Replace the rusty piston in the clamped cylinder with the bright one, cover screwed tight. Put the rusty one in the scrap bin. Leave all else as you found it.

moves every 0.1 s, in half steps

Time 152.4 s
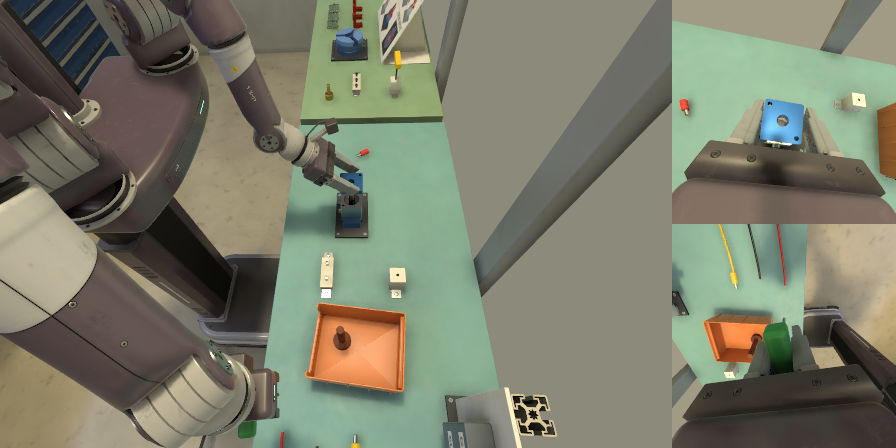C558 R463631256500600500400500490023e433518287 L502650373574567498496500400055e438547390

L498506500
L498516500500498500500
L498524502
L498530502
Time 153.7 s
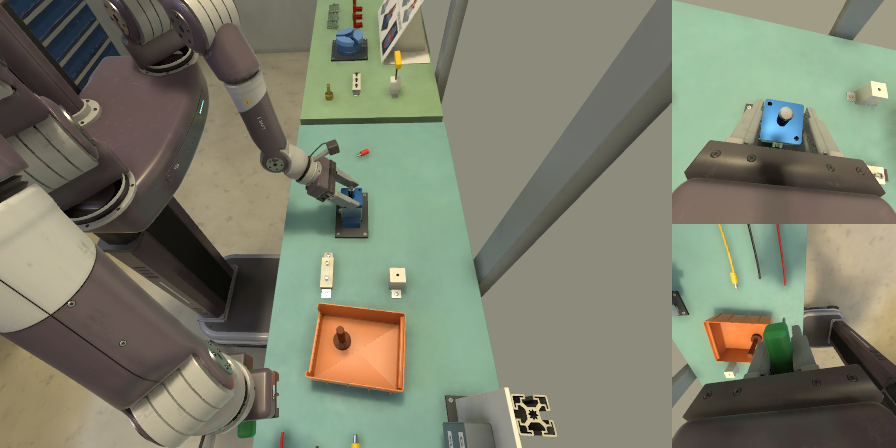C558 R463631256500600500400500490023e433518287 L502665373575567498497500400055e441561387

hold
L498502502500500500525
hold
hold
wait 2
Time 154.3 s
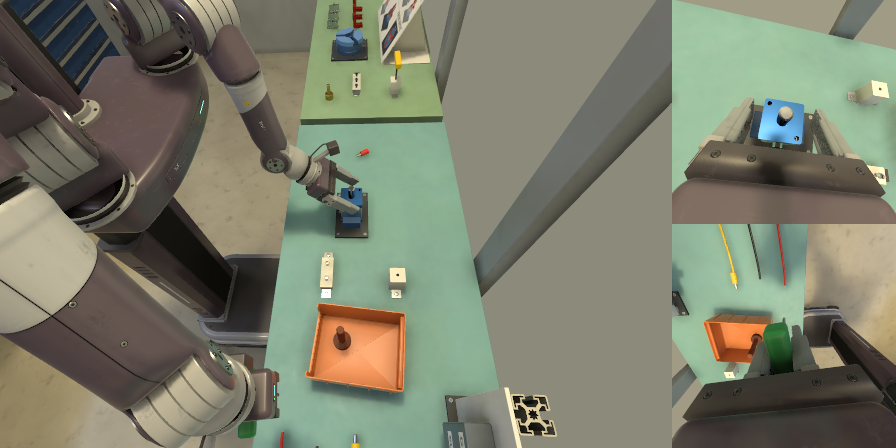C558 R463631256500600500400500490023e433518287 L502665373574567498497500400080e441561387

L498500502
L498488502
L498466502
L496438500500500502460
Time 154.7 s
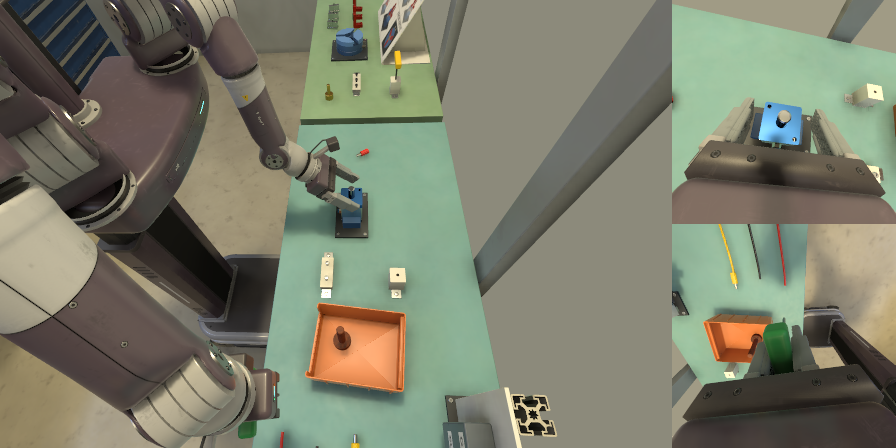C558 R463631256500600500400500490023e433518287 L501661373574567498497500400080e441558388

L496412498498498504460
L493420487497490508460
L485456471494482519500
L480488458490476525500
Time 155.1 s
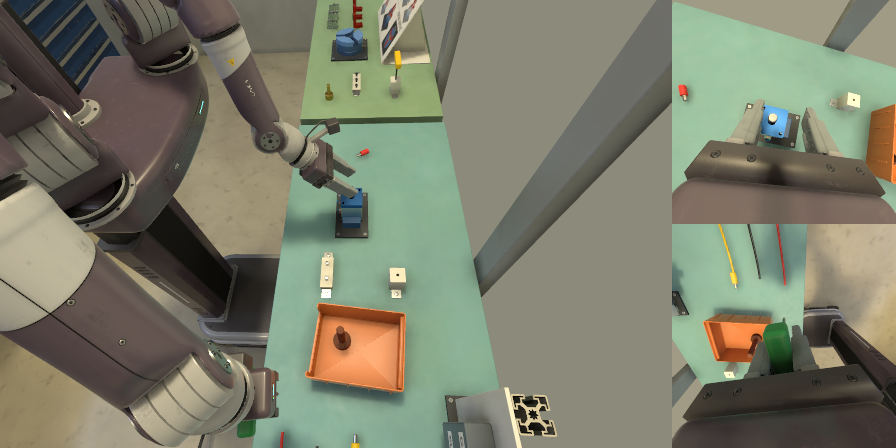C558 R463631256500600500400500490023e433518287 L499648369567574502506497400041e438544387

L477502454489474527468
L473506454489474529500
L473506454491474529500
L473506454491474529500
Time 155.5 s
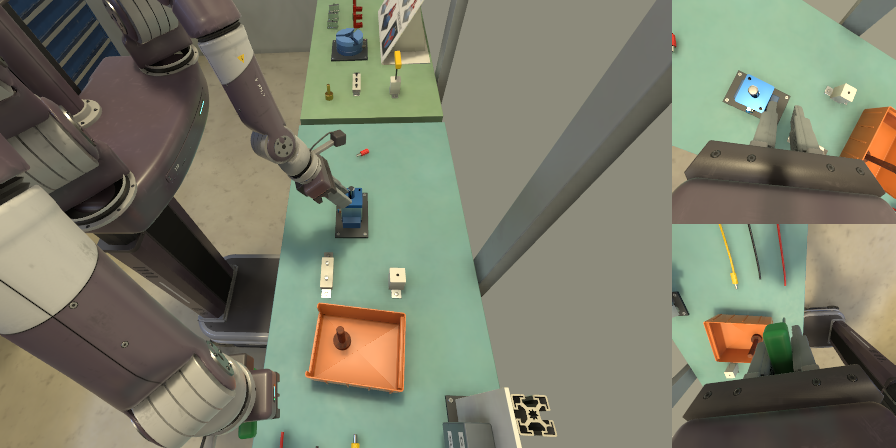C558 R463631256500600500400500490023e433518287 L494650358550587507527493404022e442539378

L471506455489474527500
L471506455489474527500
L473506452489474529500
L473506452489474529500
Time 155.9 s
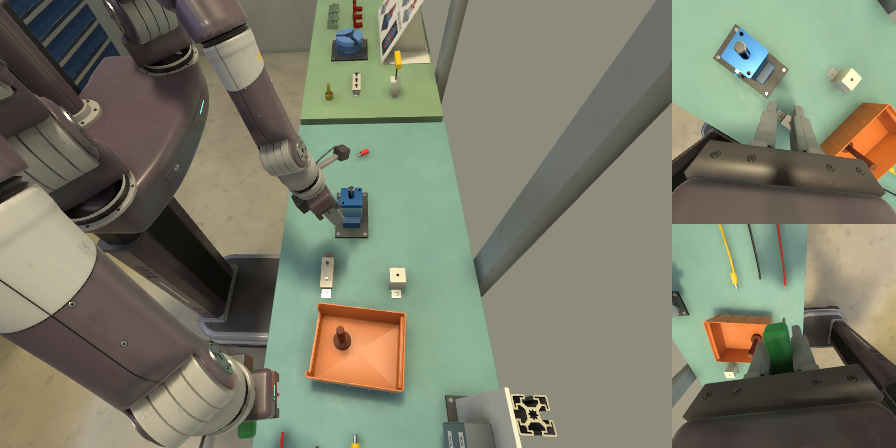C558 R463631256500600500400500490023e433518287 L489651347529595508546493412022e446537371

L471506453489474527500
L471508453489474527500
L471512451487474529500
L476536456488478525500
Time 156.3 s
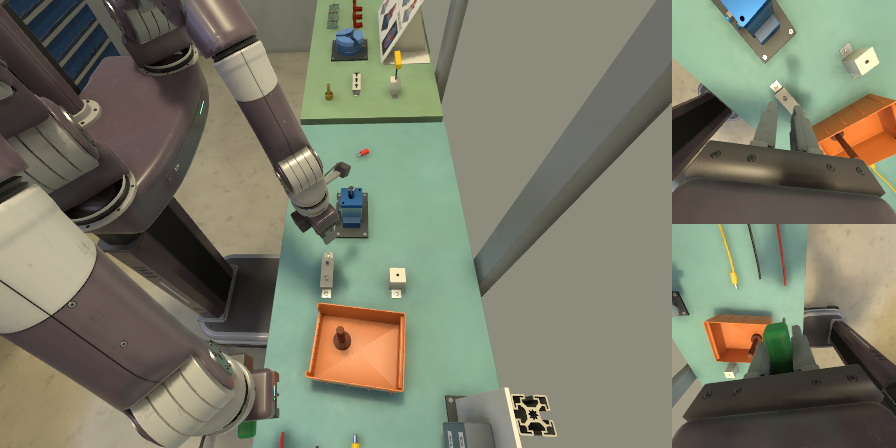C558 R463631256500600500400500490023e433518287 L483654336508600503563497422022e449541367

L481572468492482519500
L488590481493488513500
L493586495
L496564502
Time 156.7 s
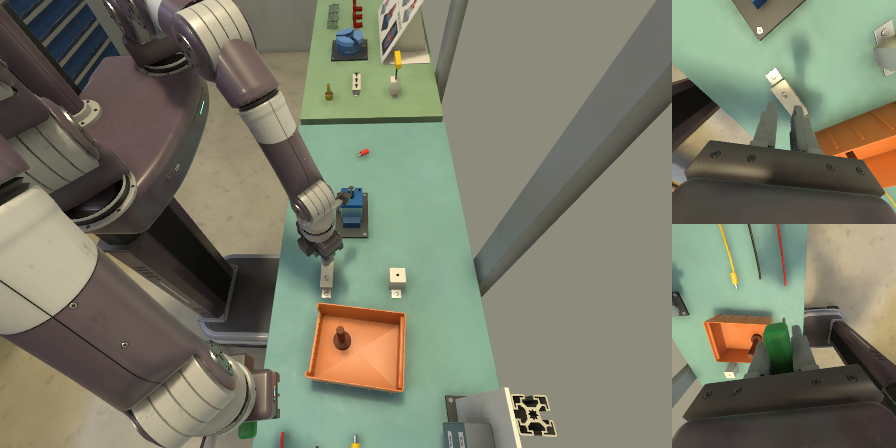C558 R463631256500600500400500490023e433518287 L481672332500600500568500426022e452558364

L498540504
L498520504
L498510504500500500500
hold
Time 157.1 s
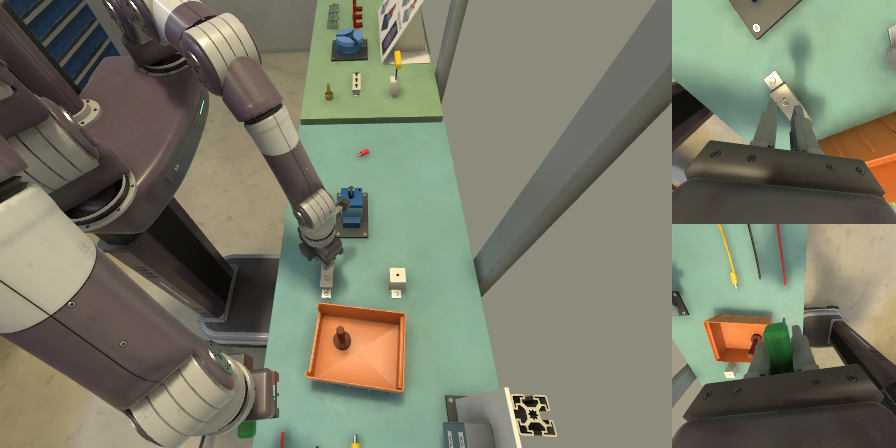C558 R463631256500600500400500490023e433518287 L481677332500600500568500426022e453564363

hold
hold
L498498502
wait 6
L498508502500500500497
L500518502500500500497
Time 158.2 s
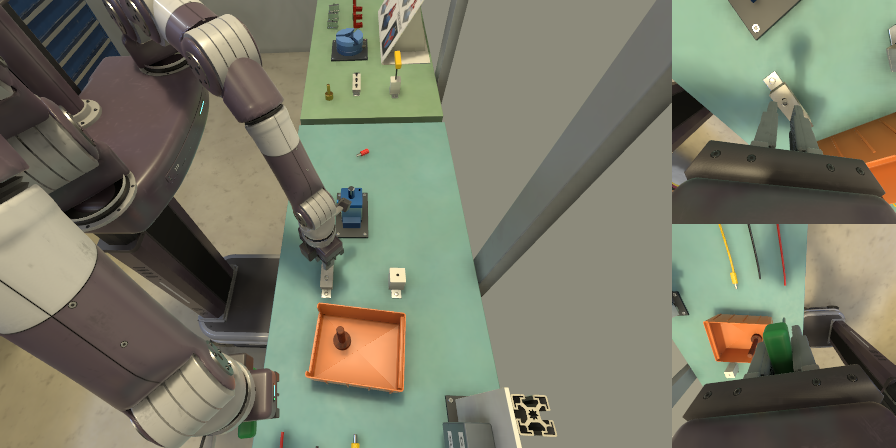C558 R463631256500600500400500490023e433518287 L481677332500600500568500426021e453565363

L500520502
L500514502
L498508502
hold
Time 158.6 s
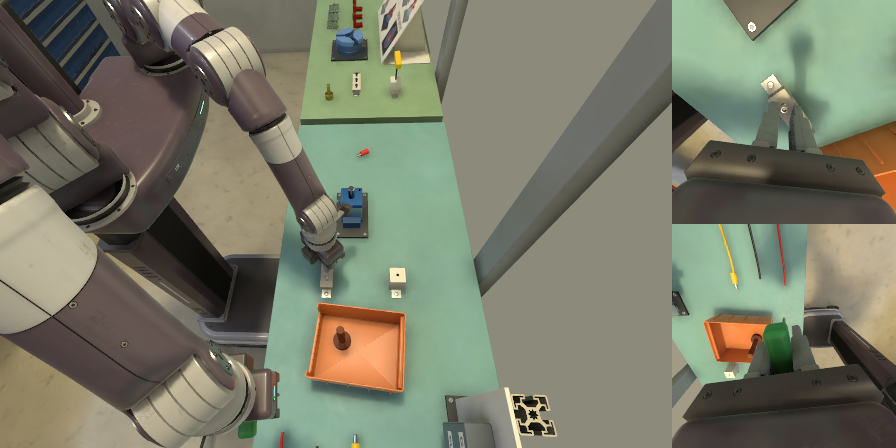C558 R463631256500600500400500490023e433518287 L481681332500600500568501426019e453568363

hold
L498496502500500500481
hold
L498498502
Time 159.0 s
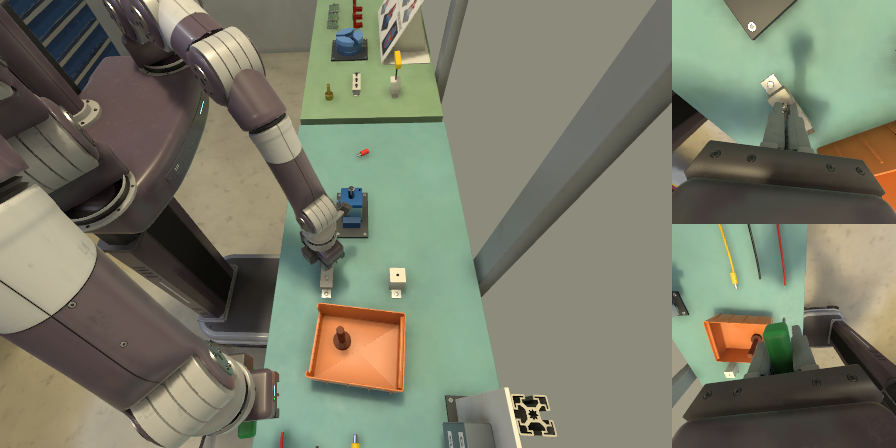C558 R463631256500600500400500490023e433518287 L481681332500600500568500426008e453568363

hold
hold
hold
L498484502
L498466502
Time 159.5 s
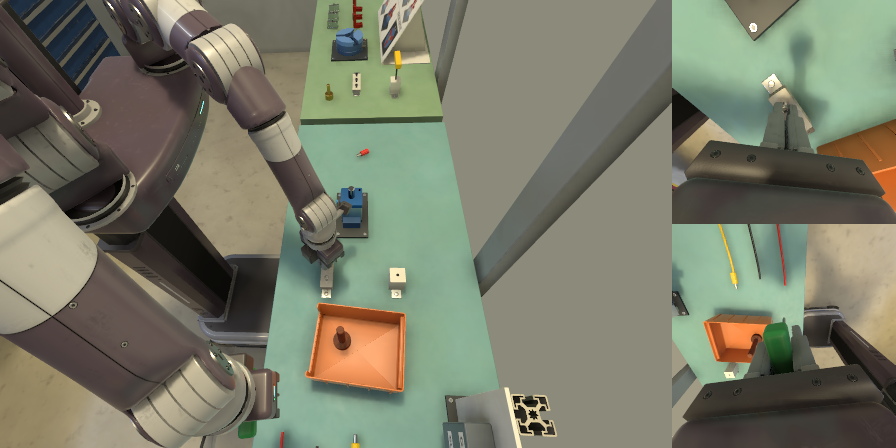C558 R463631256500600500400500490023e433518287 L481679332500600500568500426008e453567363

L498448500
L498434502
L498414504500498500500
L501400510500496500500
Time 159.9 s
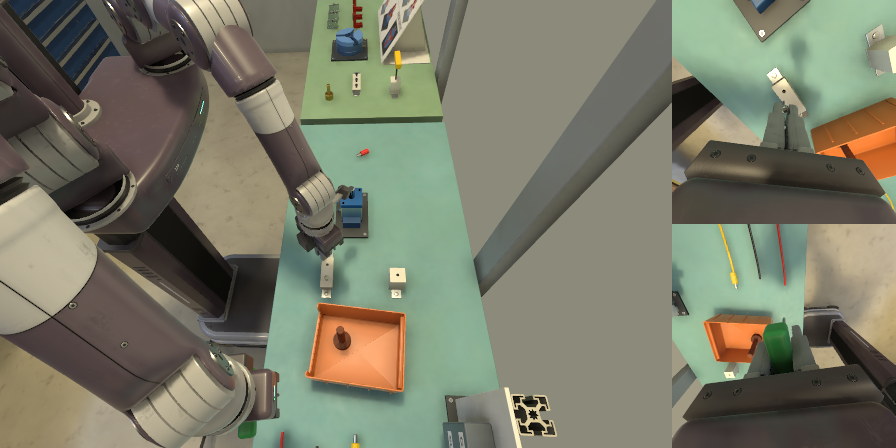C558 R463631256500600500400500490023e433518287 L481663333500600500568499427008e452554365

L507408525500484500500
L512430543500472502500
L517460555502466502500
L518486559502464500500
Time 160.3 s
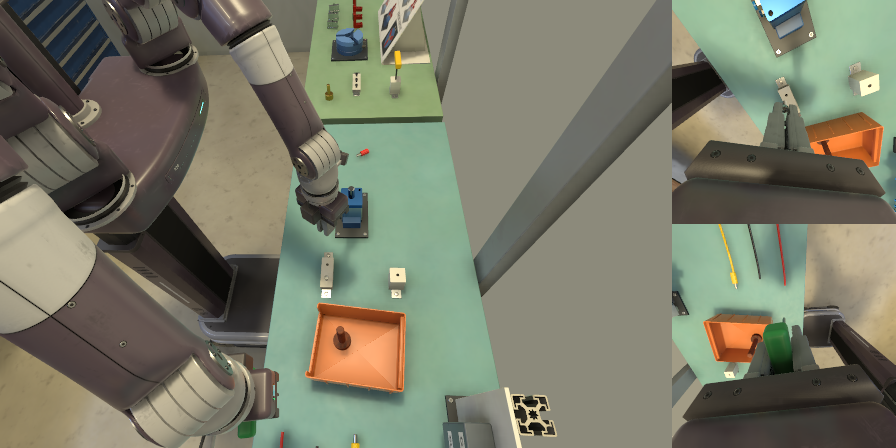C558 R463631256500600500400500490023e433518287 L485651342500600500582500442008e452540371

L518498561500462500500
L518498561500460500500
L518498561502460500500
L518498559502462500500
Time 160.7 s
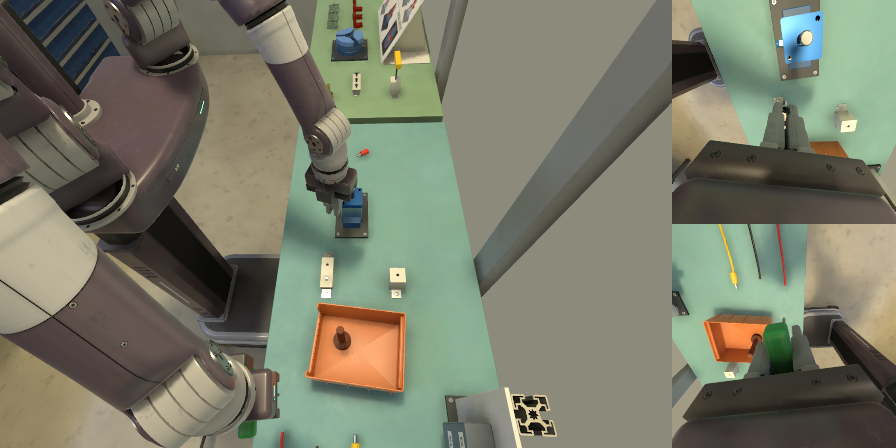C558 R463631256500600500400500490023e433518287 L489651354500600500595500469008e456538378

L518498559500462500500
L518500557500464498500
L515508547502470498500
L509518535502478500500
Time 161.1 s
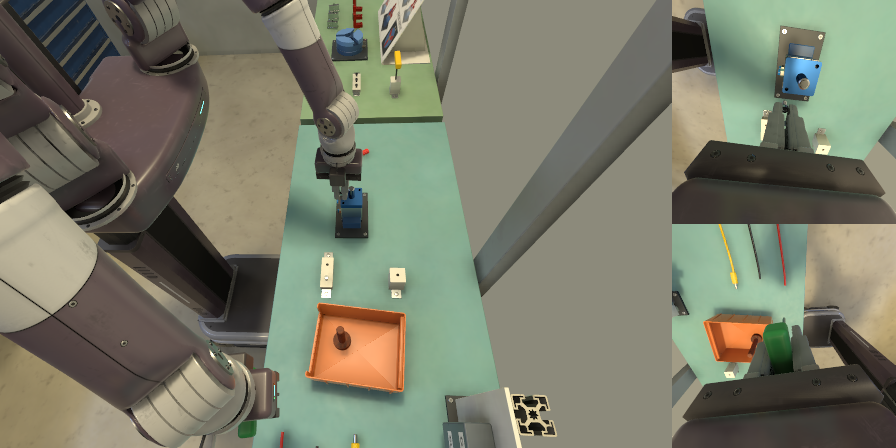C558 R463631256500600500400500490023e433518287 L493653365500600500600500493008e460537384

L504522520500488500500
L501518508
L498512502
L496506502
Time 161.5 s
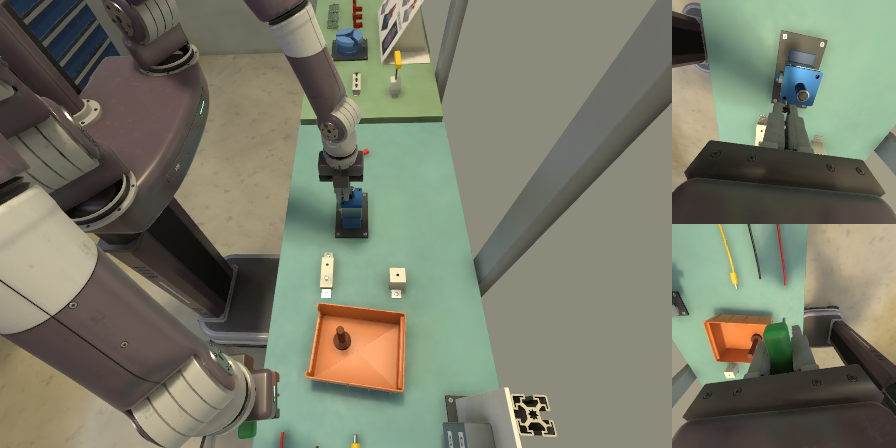C558 R463631256500600500400500490023e433518287 L494656366500600500600500496008e462540385

hold
hold
hold
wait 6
L498508502
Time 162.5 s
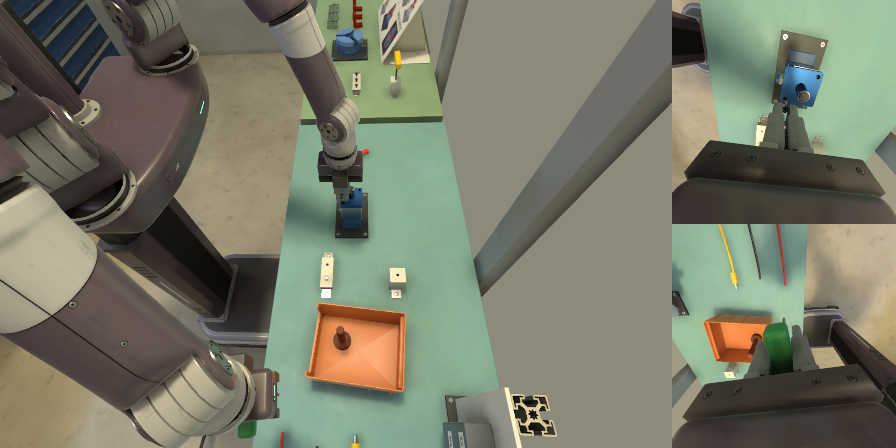C558 R463631256500600500400500490023e433518287 L493657366500600500600500496008e462540385

L498518502
L498518502
L500512502
hold
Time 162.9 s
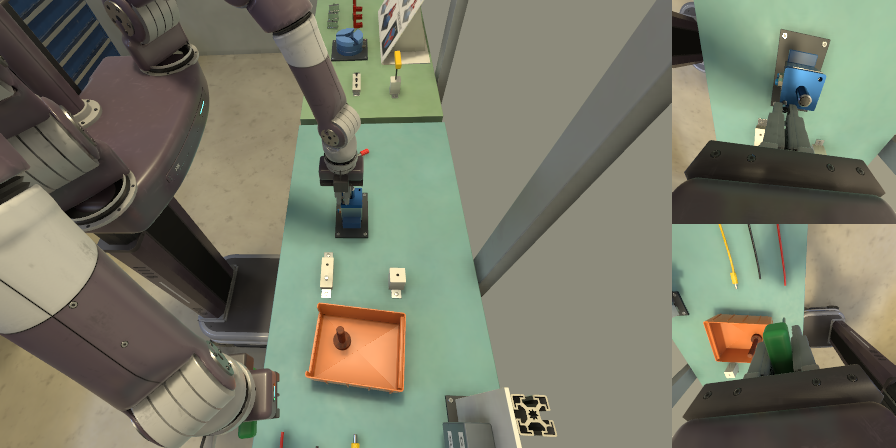C558 R463631256500600500400500490023e433518287 L494660366500600500600500496008e463543385

hold
L496498502
hold
L498500502
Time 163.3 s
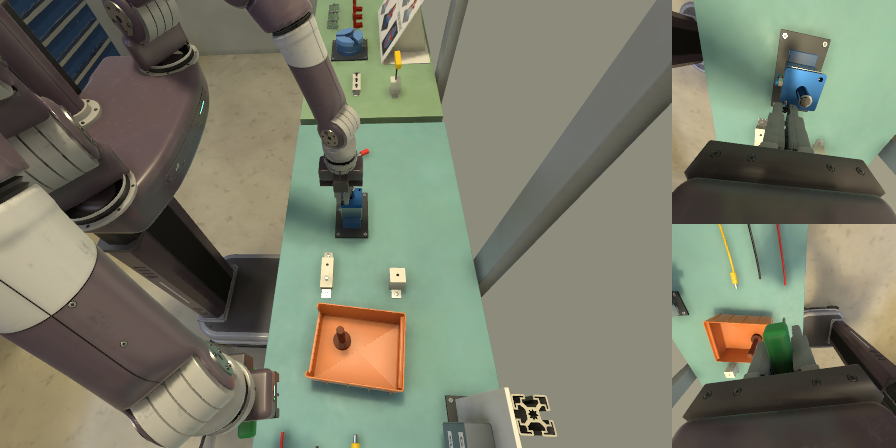C558 R463631256500600500400500490023e433518287 L493660366500600500600500496008e463543385

L498508502
L498516502
L498514502
L498510502
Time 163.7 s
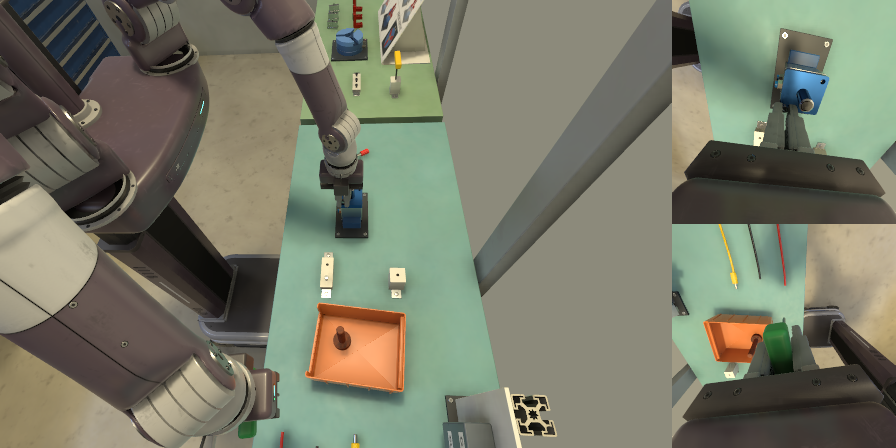C558 R463631256500600500400500490023e433518287 L494663366500600500600500496008e463546384

hold
hold
hold
L498500500500500500512
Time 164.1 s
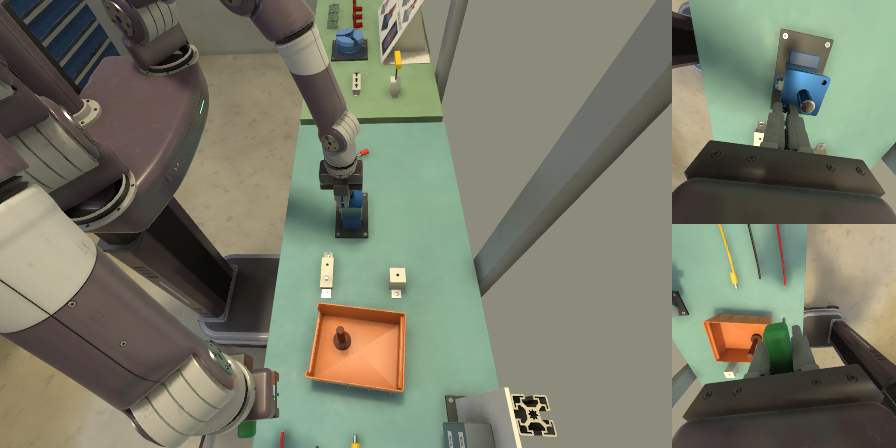C558 R463631256500600500400500490023e433518287 L493664367500600500600500496008e463546384

hold
hold
hold
L498496502
L498480502
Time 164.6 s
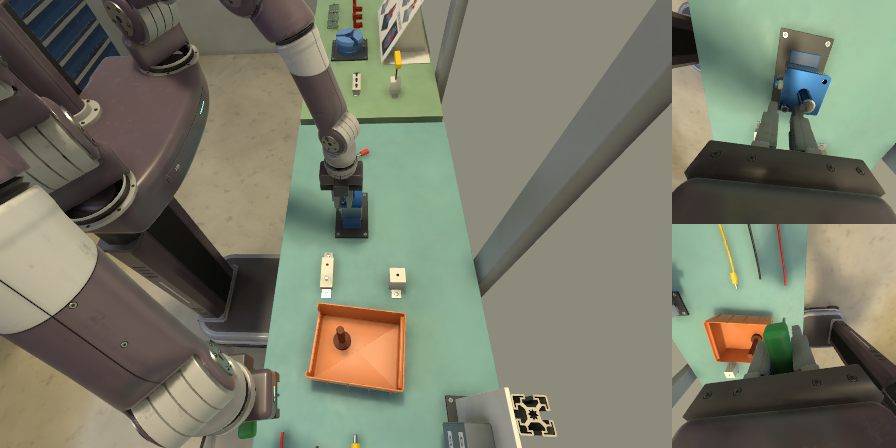C558 R463631256500600500400500490023e433518287 L493664366500600500600500496020e463546384

L498462500
L495444490500494500503
L492440477500486500500
L488460457500476500500
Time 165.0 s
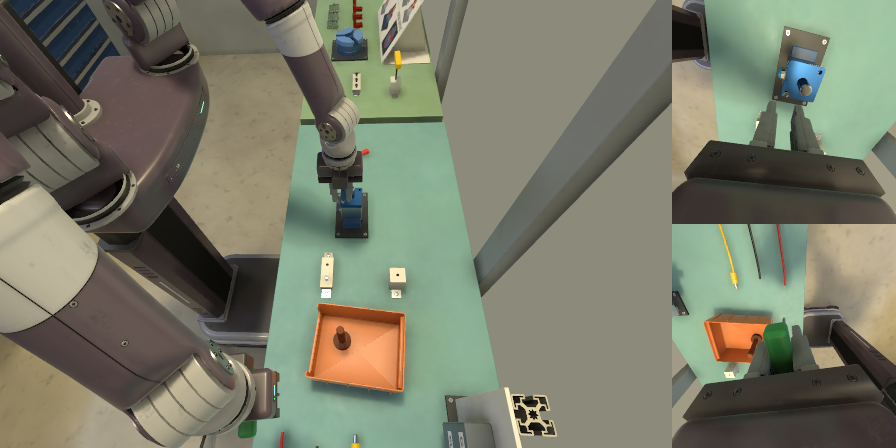C558 R463631256500600500400500490023e433518287 L493654364500600500600500501023e460538384

L484490439500468500500
L483504431500466500500
L483506431500464500500
L483504431500464500500
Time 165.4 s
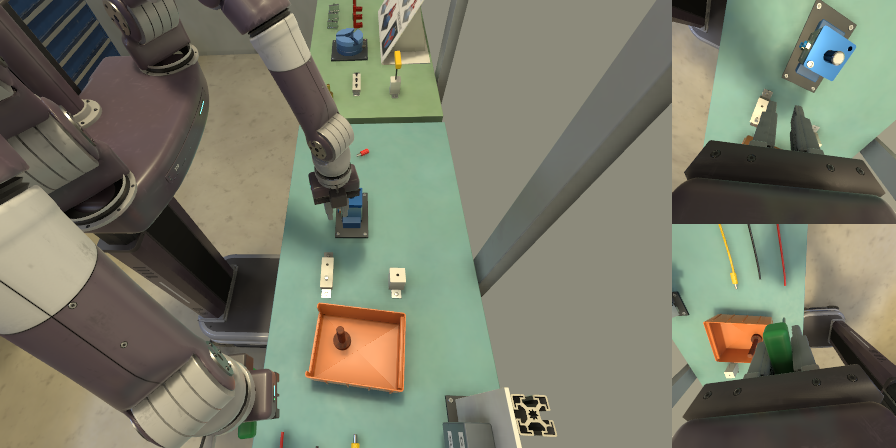C558 R463631256500600500400500490023e433518287 L490653349500600500597500526023e456541376

L481504432500464500500
L481504432500464498500
L483506433498464498500
L483516433498464500500
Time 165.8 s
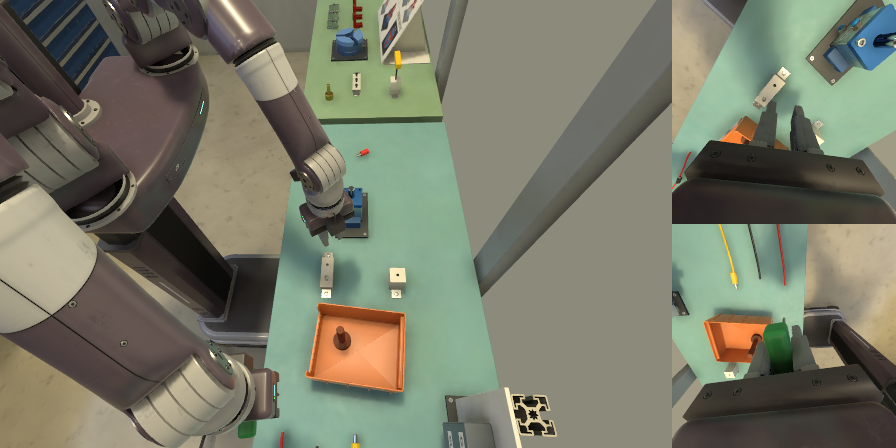C558 R463631256500600500400500490023e433518287 L486654336500600501588499548023e452546368

L483528433498466500500
L485556449498474498500
L491580469498482498500
L495580488
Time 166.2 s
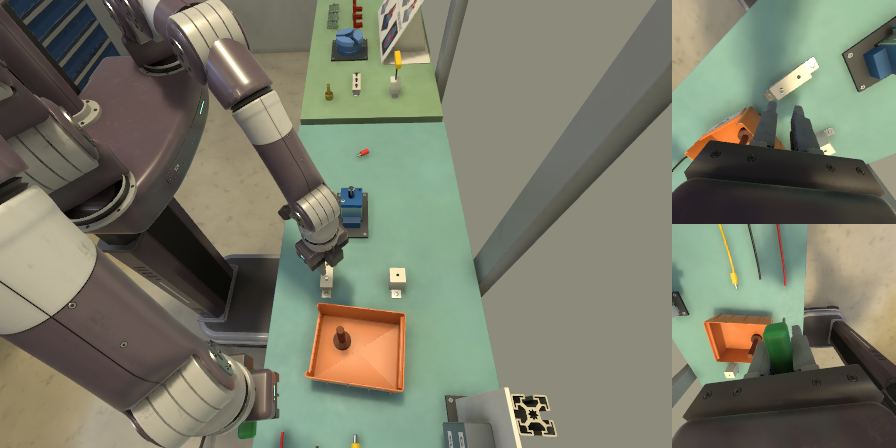C558 R463631256500600500400500490023e433518287 L483666323500600501574500567023e450561361

L498562498
L498540502
L498522504
L498510504
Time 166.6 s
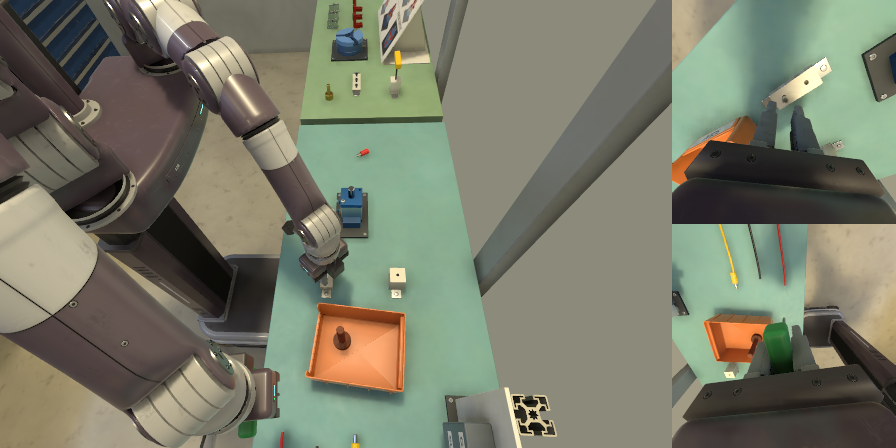C558 R463631256500600500400500490023e433518287 L483675322500600500574500568023e451570361

L498506504500500500500
hold
hold
hold
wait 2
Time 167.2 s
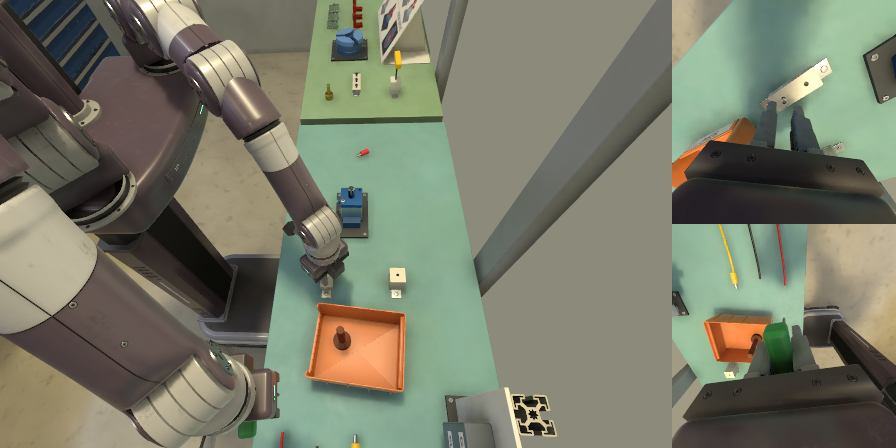C558 R463631256500600500400500490023e433518287 L483677322500600500574500568023e451571361

hold
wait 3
L496508502500500500497
L494518503
L494520503
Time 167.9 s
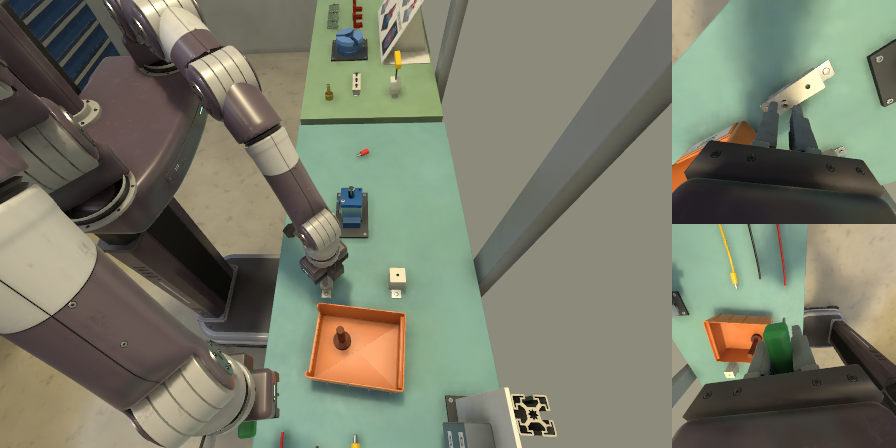C558 R463631256500600500400500490023e433518287 L483680322500600500574500568020e450573361

L496514502
L496508502
hold
hold
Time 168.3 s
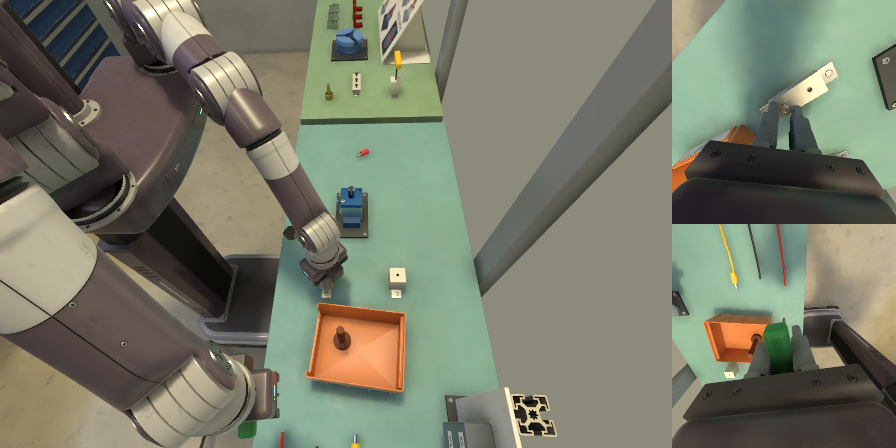C558 R463631256500600500400500490023e433518287 L482681322500600500574500568020e450576361

L498496502500500500480
hold
hold
hold
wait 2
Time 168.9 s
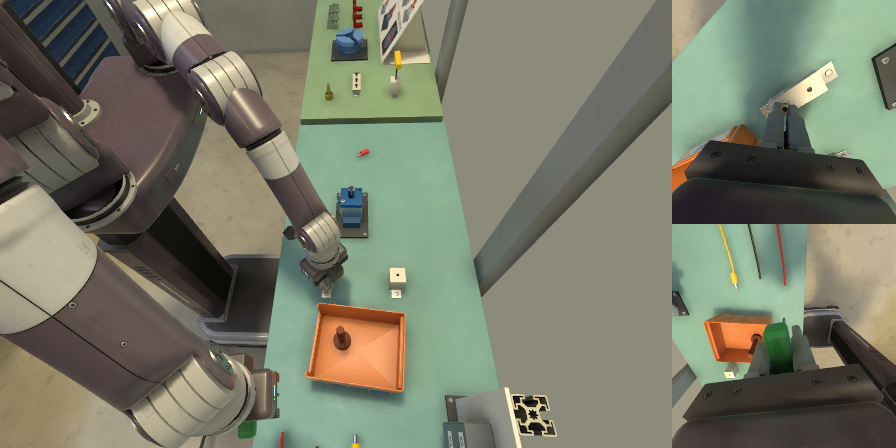C558 R463631256500600500400500490023e433518287 L482681322500600500574500568009e450576361

L498484502
L498468502
L498452502
L498440504
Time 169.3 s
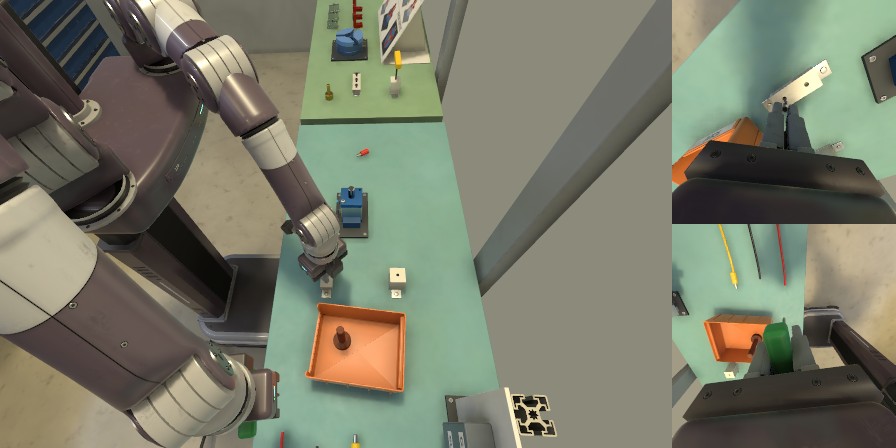C558 R463631256500600500400500490023e433518287 L483674322500600500574500568009e450570361

L498418502
L499402506500498500500
L506398522500492500500
L514408543502484500500
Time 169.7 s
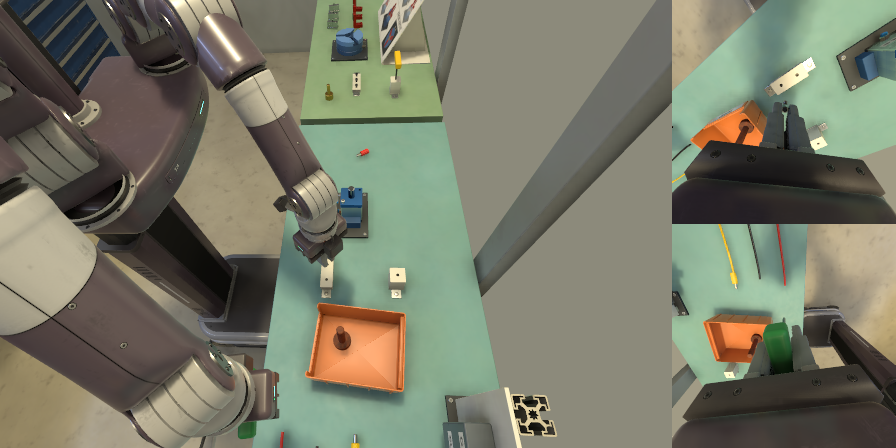C558 R463631256500600500400500490023e433518287 L484654325501600499571500571009e450552363

L525438566502474502500
L532470585500466502500
L535488593500464500500
L537494595502462500500
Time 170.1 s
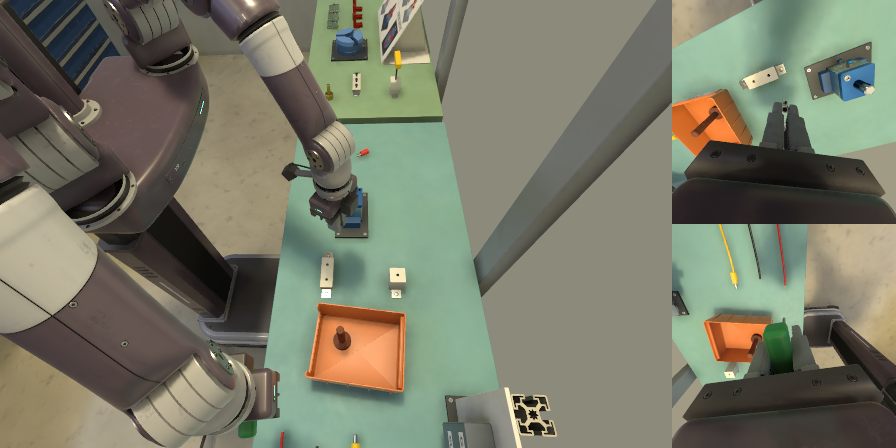C558 R463631256500600500400500490023e433518287 L491648343500600499552501586009e454541373

L535498595502462500500
L535498593502462500500
L535498593502462500500
L537498593500464500500
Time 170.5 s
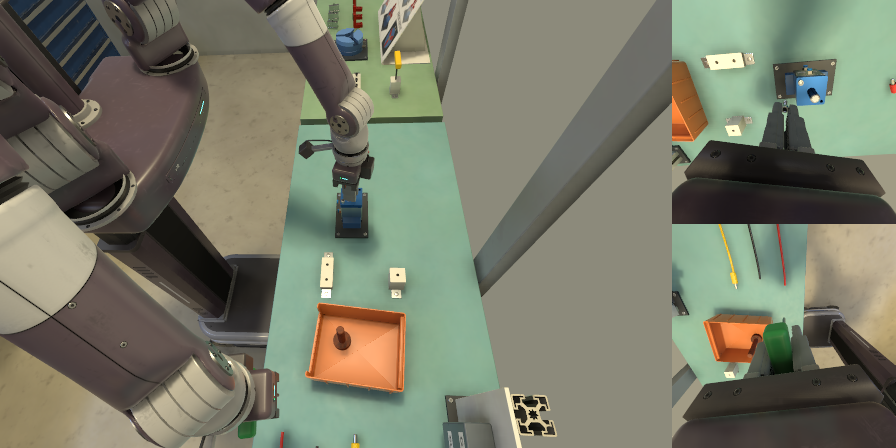C558 R463631256500600500400500490023e433518287 L499648362500600500526500597009e460538384

L535500593500464498500
L533504589502464498500
L522522560502476500500
L511540529502488500500
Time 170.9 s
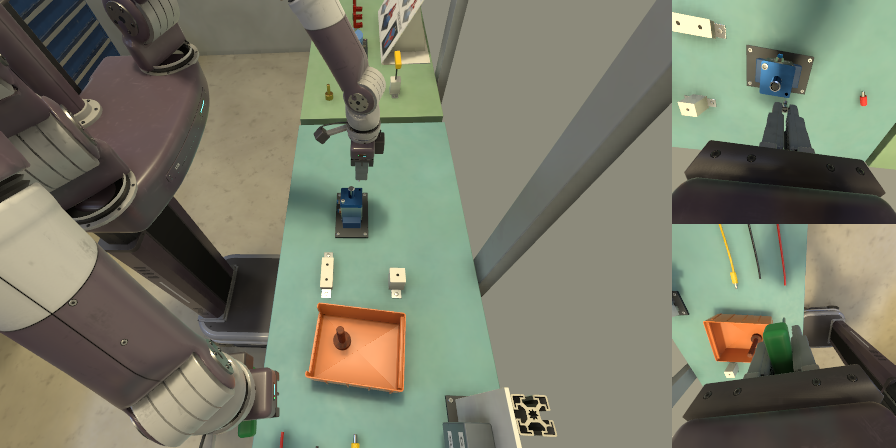C558 R463631256500600500400500490023e433518287 L506651378499600500505500600009e465539394

L503538510
L498524504
L498512502
L496506502
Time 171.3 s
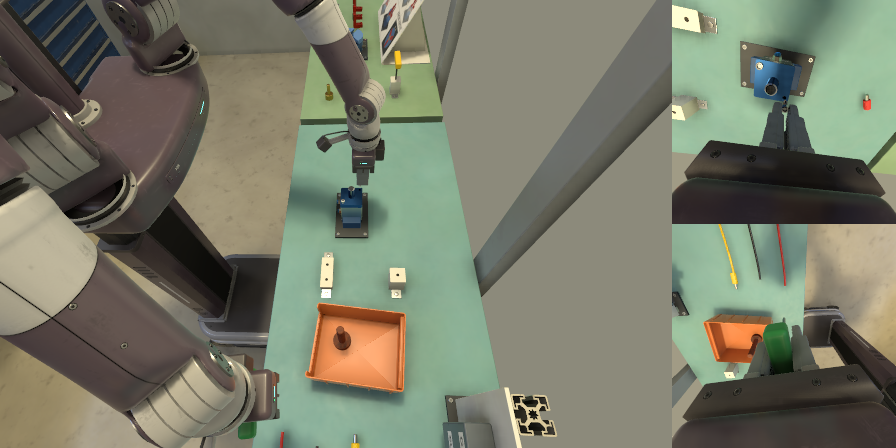C558 R463631256500600500400500490023e433518287 L506656378500600501504499600009e467543394

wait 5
L498498502
hold
hold
hold
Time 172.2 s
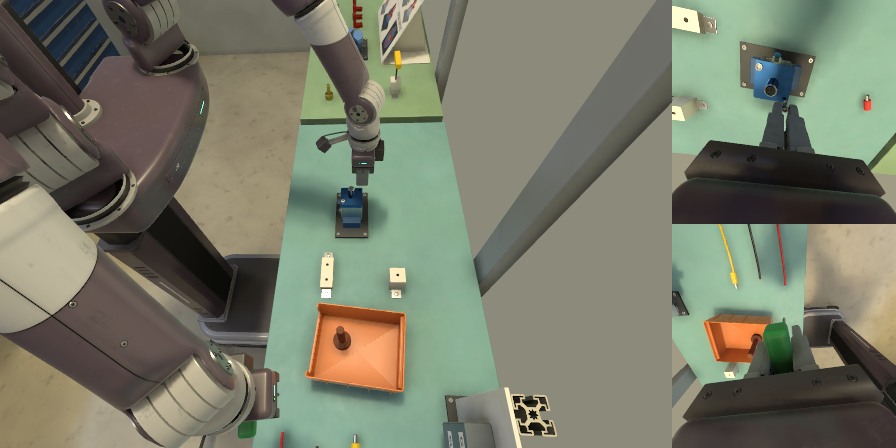C558 R463631256500600500400500490023e433518287 L506657378500600500504500600009e467544394

L498508502496500500500
L500516500492500503500
L498516500
L498512502
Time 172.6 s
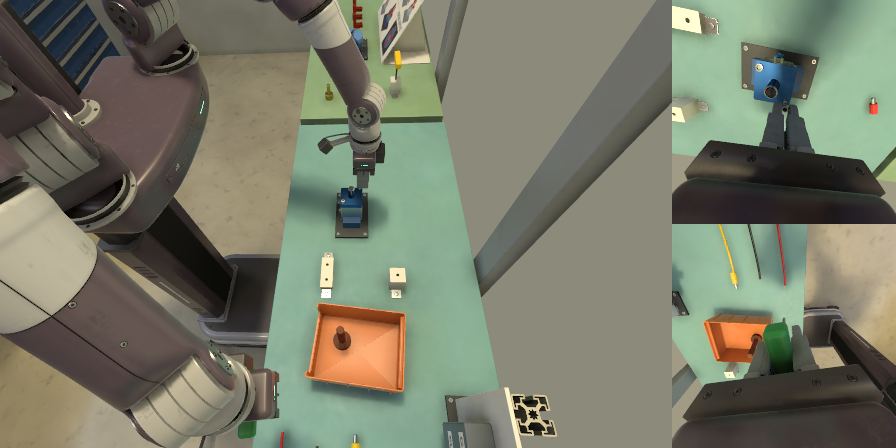C558 R463631256500600500400500490023e433518287 L506659378499600497504503600009e468546395

L498508502498500500500
hold
hold
hold
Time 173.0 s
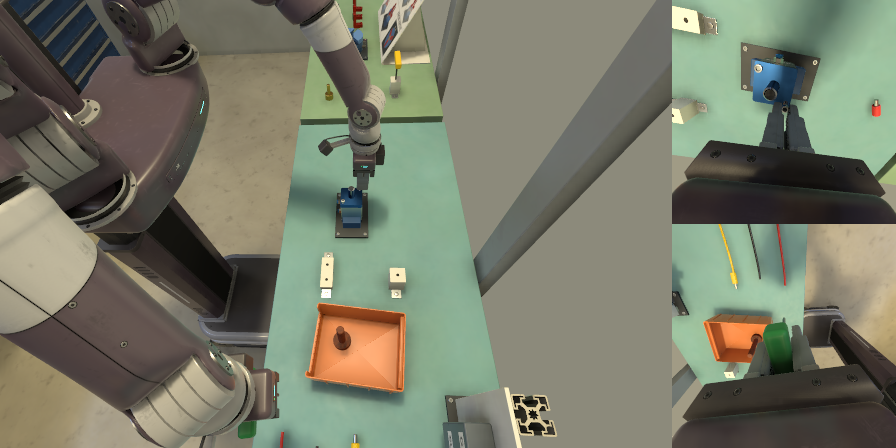C558 R463631256500600500400500490023e433518287 L506661378498600497504504600009e469547395

L498506502
L498514502
L498516502
L496512502
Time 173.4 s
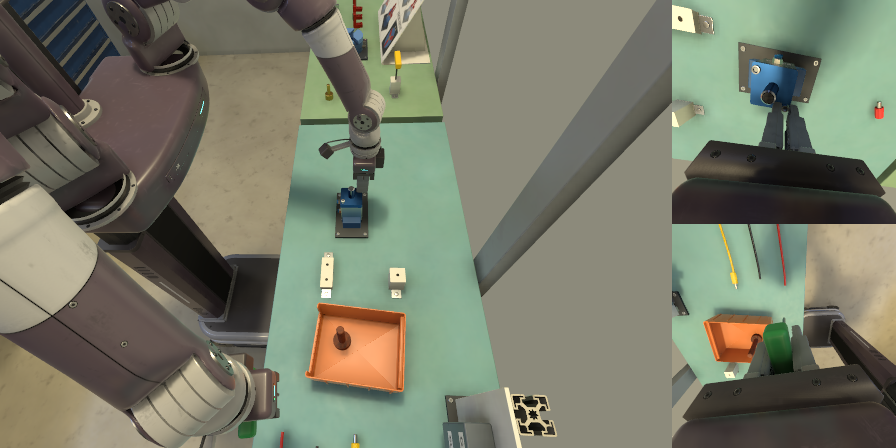C558 R463631256500600500400500490023e433518287 L506664378498600497504503600009e469549395

L498504502
hold
hold
R504498522500492500500 L498502500500500500511
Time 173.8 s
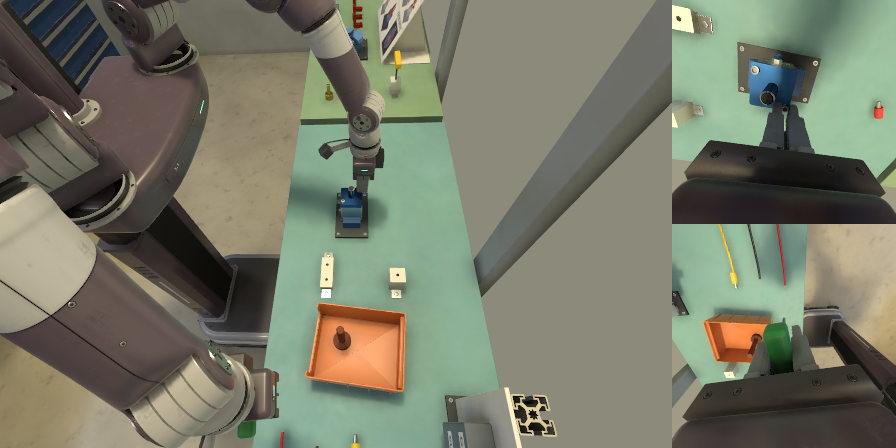C558 R463631257500600500401500489023e433518287 L506664378498600497504503600011e469550395

R511498547500484500500 L498500500500500500540
R517500575500480500500 L498480502498500498530
R522498596500480500500 L499454506
R523498608500480500500e525484552 L496434520500500498500e492474505
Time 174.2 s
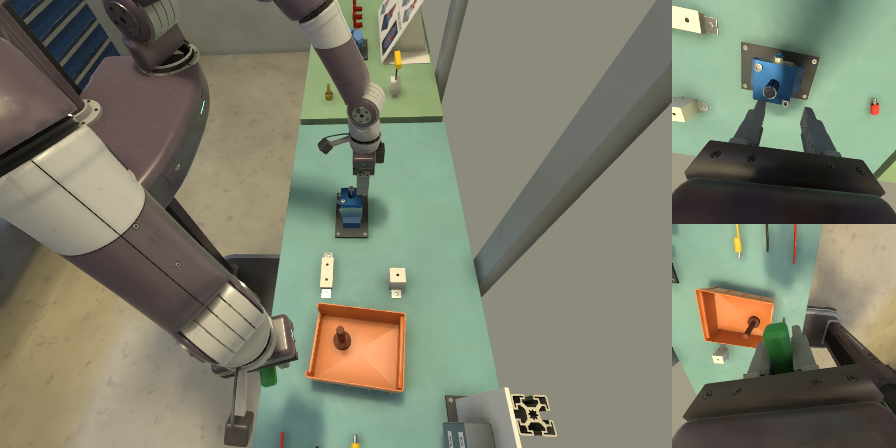C558 R467631270500600499403499477023e436516295 L506660378499600496504504600050e468546395

R523500610502480500500 L494426541502500496500
R525500610502480500500 L493442571501500492500
R527500612502478498500 L489466597503500490500
R527500612502478498500 L489478612503500490500
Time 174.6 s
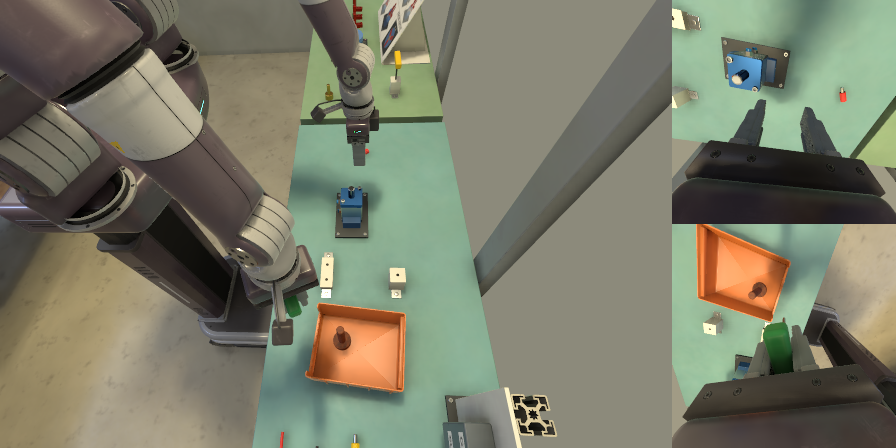C558 R473632297500600499408499460023e441513307 L505648395505600498504502600050e464534404

R527500612502480500500 L489480616505500489500
R527500612502480500500 L489480614505500489500
R527502610502480500500 L489482612505500489500
R527502610502480500500 L491482609505500489500
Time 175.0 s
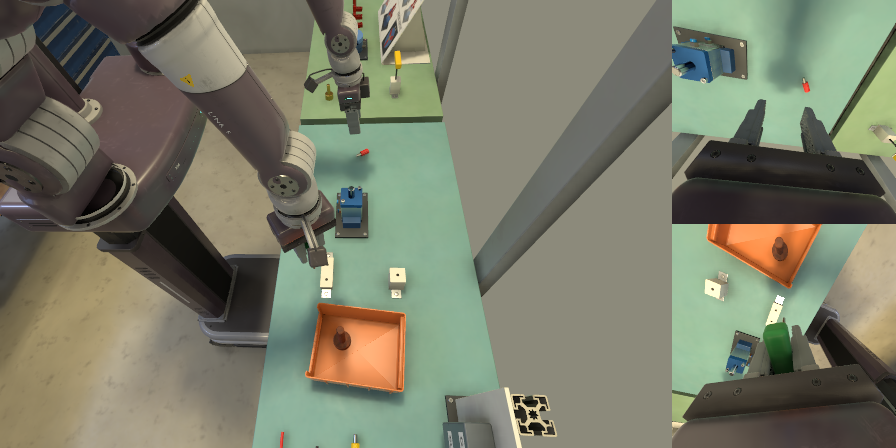C558 R478632317499600499414499449023e445514321 L503644416513599500504499600050e461527418

R527500610502480500500 L492482601505500489500
R527500610504480498500 L492486579503500492500
R527500610504480498500 L493490555501498494500
R527502608502478500500 L497494528
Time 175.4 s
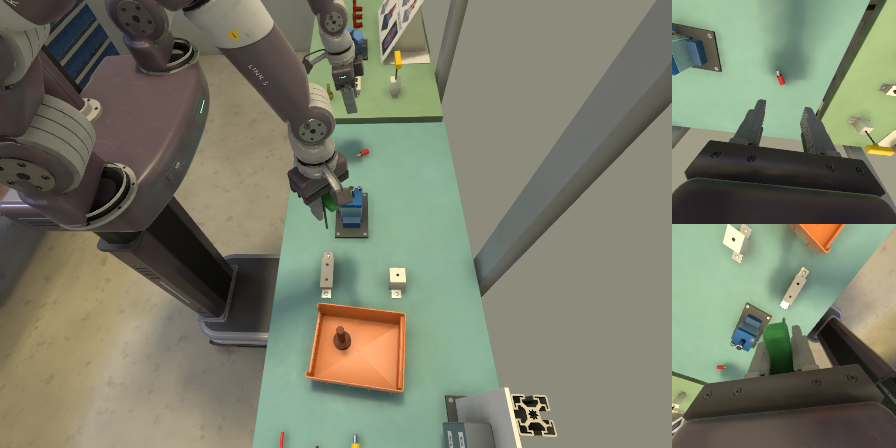C558 R485633344500600499424499435023e447516335 L502641434519598502503498600050e457524428

R527502608502478500500 L499496508502500498500
R527502608502480500500 L498498500
R526506604502480500500
R520524578502480500500
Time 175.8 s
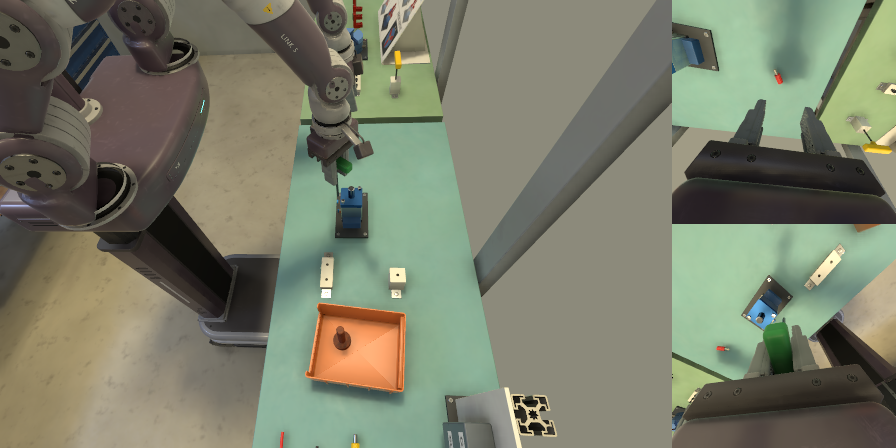C558 R490634364500600499434499425023e450521348 L502641435520598502504497600050e457524429

R511542549502480500500
R506538522504480498500
R502526504502480498500
R500512498
